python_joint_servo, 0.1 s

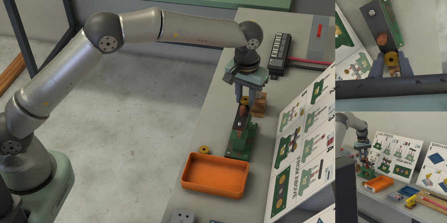R joints 59 44 -2 67 1 69 136, 365 -554 133, 0 0 -100, 28 96 0, 27. Torso joints 512. Base. Camera -672 -725 1132, 66 26 -70, 29 -95 -8
arm.servo_j([1.023, 0.771, -0.030, 1.162, 0.023, 1.208, 2.368])
arm.gripper.move(0.027)
torso.move(0.512)
base.move(0.000, 0.000, 0.000)

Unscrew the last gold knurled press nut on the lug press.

arm.servo_j([1.071, 0.771, 0.058, 1.162, -0.043, 1.208, 1.934])
arm.gripper.move(0.000)
